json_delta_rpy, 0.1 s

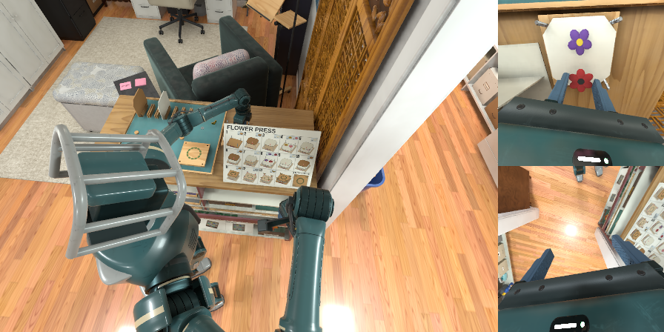R 373 -187 1321, 0 0 -100, 0 100 0, 110. L 517 486 946, -1 0 -100, 73 69 0, 44. Base. Camera 190 -299 1952, 22 47 -85, 91 -41 1

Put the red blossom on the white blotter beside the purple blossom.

{"left": {"position": {"x": -0.1, "y": -0.1, "z": -10.2}, "rotation": {"roll": 0.4, "pitch": -0.3, "yaw": 0.5}, "grip": 0.38}}
